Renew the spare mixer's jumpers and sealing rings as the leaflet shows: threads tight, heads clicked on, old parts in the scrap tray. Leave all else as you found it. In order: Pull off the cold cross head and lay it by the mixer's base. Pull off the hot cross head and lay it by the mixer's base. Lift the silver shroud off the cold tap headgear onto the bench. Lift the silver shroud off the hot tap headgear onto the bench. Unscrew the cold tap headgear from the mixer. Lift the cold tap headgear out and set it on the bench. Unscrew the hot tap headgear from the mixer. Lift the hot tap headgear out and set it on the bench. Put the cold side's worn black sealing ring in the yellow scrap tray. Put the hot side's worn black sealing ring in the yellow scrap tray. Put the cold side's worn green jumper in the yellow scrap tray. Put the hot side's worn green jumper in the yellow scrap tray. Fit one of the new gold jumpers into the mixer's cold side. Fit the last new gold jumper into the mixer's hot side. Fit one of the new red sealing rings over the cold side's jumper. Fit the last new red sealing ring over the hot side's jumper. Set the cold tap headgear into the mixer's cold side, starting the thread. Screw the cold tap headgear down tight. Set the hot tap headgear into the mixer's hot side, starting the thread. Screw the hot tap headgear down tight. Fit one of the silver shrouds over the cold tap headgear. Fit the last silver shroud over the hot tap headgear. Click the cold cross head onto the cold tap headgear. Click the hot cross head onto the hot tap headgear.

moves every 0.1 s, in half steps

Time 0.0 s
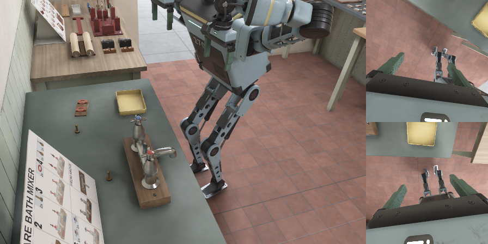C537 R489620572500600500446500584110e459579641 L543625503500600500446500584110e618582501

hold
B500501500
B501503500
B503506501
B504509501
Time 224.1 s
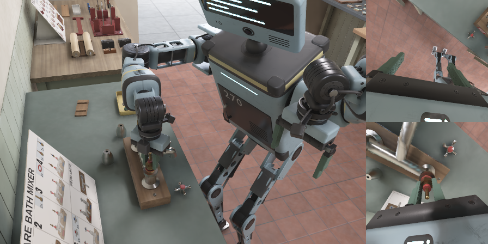C537 R488679425500600500582500443026e470624500 L578625382500600500439500579110e654582386

R500500500500604500500
R500500500500604500500
R500500500501604499500
R500500500501602499500e501490499
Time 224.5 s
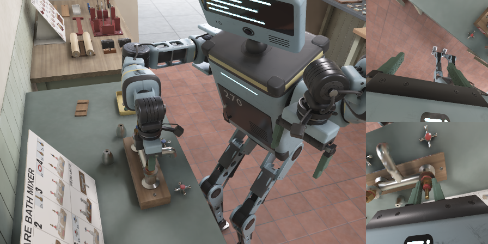C537 R488679425500600500517500402026e470624500 L578625382500600500439500579110e654582386

R500500500500602500500
R500500500500602500500
R500500500501604499500
R500500500501604499500
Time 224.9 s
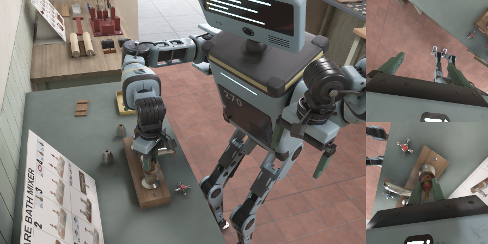C537 R488679425500600500443500418026e471622500 L578625382500600500439500579110e654583386

R500500500501596499500
R500500500501558499500
R500500500501520499500
hold
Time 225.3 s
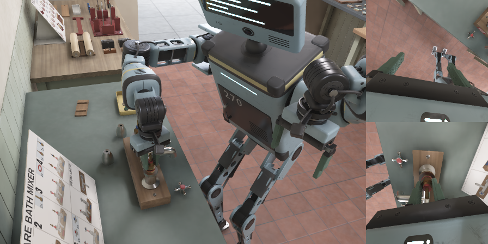C537 R488679425500600500417499444026e471621500 L578625382500600500439500579110e654583386

hold
R500500500501500499515
hold
hold
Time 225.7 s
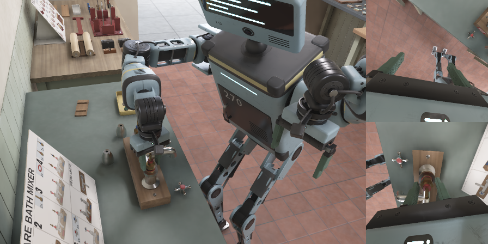C537 R487679424500600500417500444041e471621500 L578625382500600500439500579110e654583386

hold
R500500500500494500500
R500500500500456500500
R500500500500416500500
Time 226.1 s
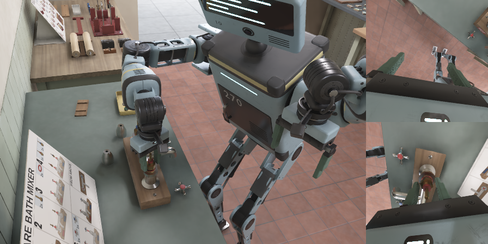C537 R488679425500600500432500426041e471622500 L578625382500600500439500579110e654583386

R500500500497400500500
R500500500497396500500
R500500500500396500500
R500500500500396500500
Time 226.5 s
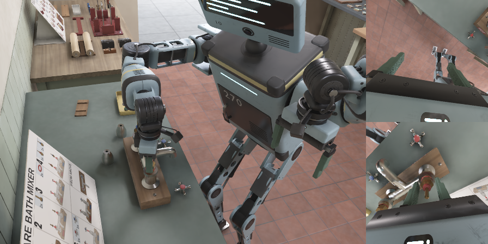C537 R488679425500600500504500400041e470623500 L578625382500600500439500579110e654583386

R500500500500396500500e500498503
R500500500499398501500
R500500500499396501500
R500502500500396500500
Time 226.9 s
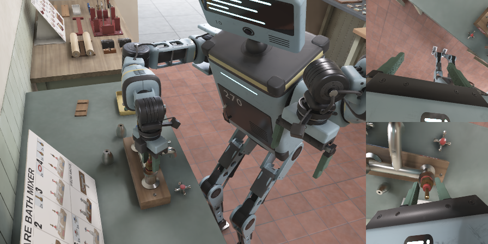C537 R488679425500600500574500433041e470624500 L578625382500600500439500579110e654582386

R500500500500396500500
R500500500500396500500
R500500500499396499500
R500500500499396499500
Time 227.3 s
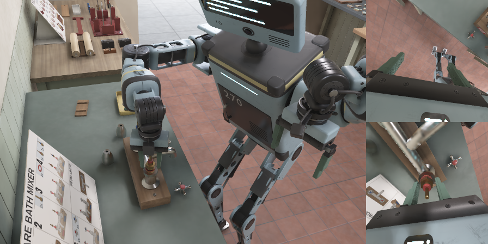C537 R488679425501600500600499505041e470625500 L578625382500600500439500579110e654582386

R499500501499396501500
R500500500499396501500
R500500500500398500500
R500500500500398500500e502496496
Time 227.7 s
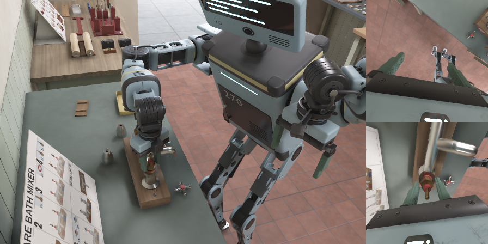C537 R487679425500600500567500575041e470626500 L578625382500600500439500579110e654582386

R500500500500396500500
R500500500500396500500
R500500500499396499500
R500500500499396499500
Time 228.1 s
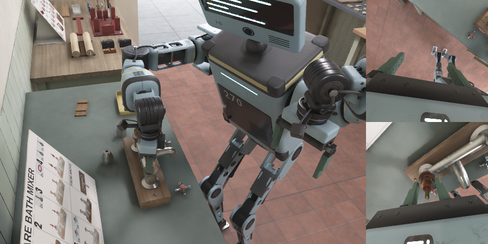C537 R487679425501600500494500600041e470626500 L578625382500600500439500579110e654583386

R500500500500396500500
R500500500499396501500
R500500500499396501500
R500500500500402500500
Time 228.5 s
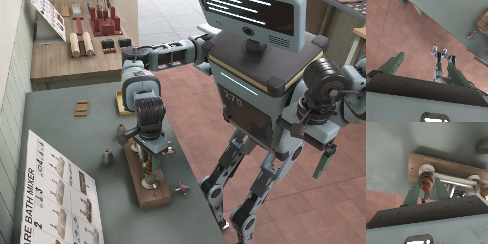C537 R487679425500600500425500566041e470627500 L578625382500600500439500579110e654583386

R501500499500428500500
R500500500500460500500
R500500500500484500500
R500500500500496500500
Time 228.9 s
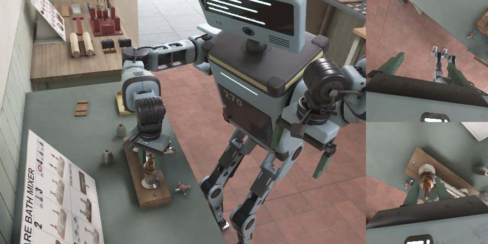C537 R488679425500600500410500543041e470627500 L578625382500600500439500579110e654583386

hold
R500500500500500500460
hold
hold
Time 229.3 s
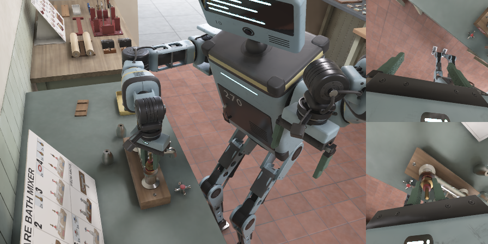C537 R488679425500600500410500543027e470627500 L578625382500600500439500579110e654583386

hold
R500500500500508500500
R500500500500546500500
R500500500500584500500e500492500
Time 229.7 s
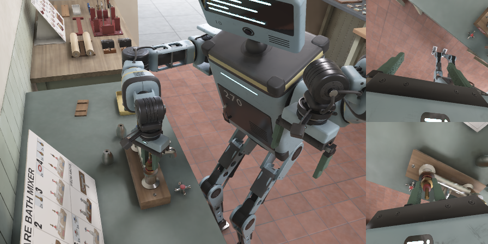C537 R488679425500600500423500563027e470627500 L578625382500600500439500579110e654583386

R500500500501602499500
R500500500501606499500
R500500500500606500500
R500500500501606501500
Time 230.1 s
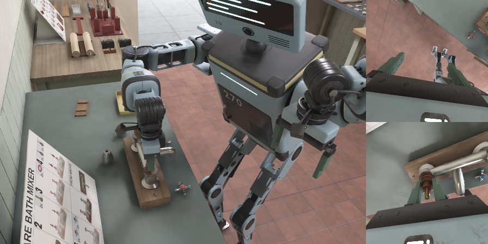C537 R488679425500600500491500600027e470626500 L578625382500600500439500579110e654583386

R500500500501606499500
R500500500501606499500
R500500500501606499500
R500500500503604500500
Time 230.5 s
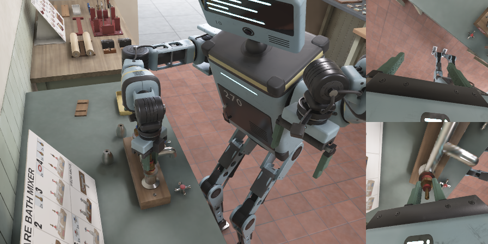C537 R488679425500600500566500575027e470626500 L578625382500600500439500579110e654583386

R500500500503604500500
R500500500501606499500
R500500500500606500500e500490503
R500500500501606499500
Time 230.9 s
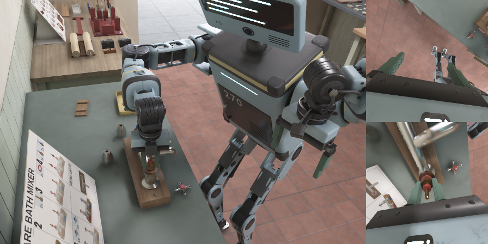C537 R488679425500600500600500505027e470625500 L578625382500600500439500579110e654582386

R500500500501606499500
R500500500500606500500
R500500500500606500500
R500500500500606500500
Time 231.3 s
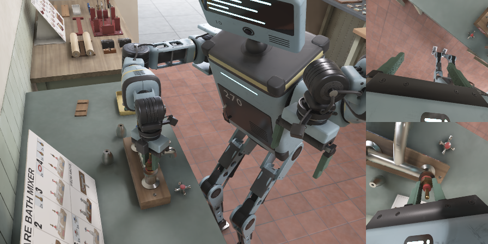C537 R488679425500600500573500431027e470624500 L578625382500600500439500579110e654582386

R500500500500606500500
R500500500501606499500
R500500500501606499500
R500500500500606500500
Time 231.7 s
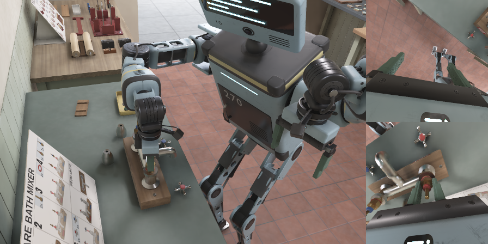C537 R488679425500600500501500400027e470624500 L578625382500600500439500579110e654582386

R500500500501606501500
R500500500501606499500e501488499
R500500500501606499500
R500500500501598499500
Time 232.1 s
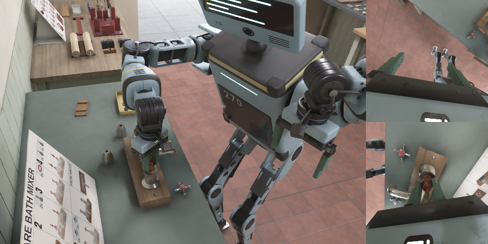C537 R488679425500600499428499430027e470622500 L578625382500600500439500579110e654583386

R500500500501562499500
hold
hold
hold
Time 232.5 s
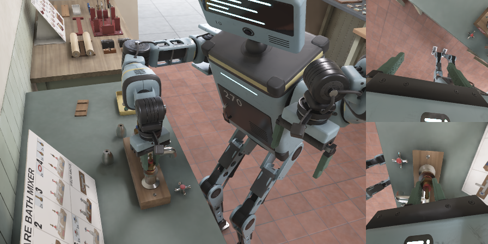C537 R488679425500600500417500444027e471621500 L578625382500600500439500579110e654583386

R500500500501500499513
hold
hold
R500500500500500500500
